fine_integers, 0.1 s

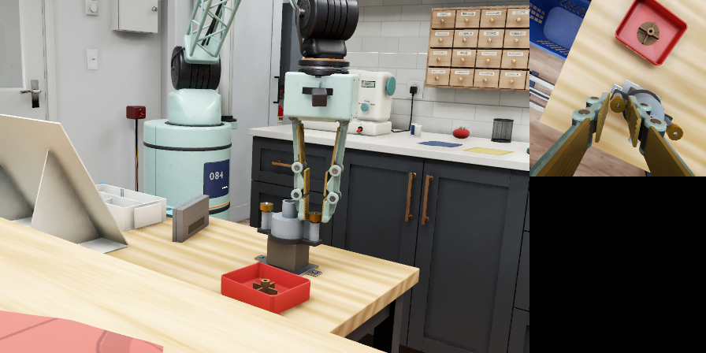R 804 -492 949, 0 0 -100, -94 -34 0, 30. Camera 1314 -1351 1196, -58 79 -19, 80 60 4
80352,-49216,94937,25677,-18091,49,3007

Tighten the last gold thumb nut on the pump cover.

80331,-49188,94932,26264,-17233,57,108
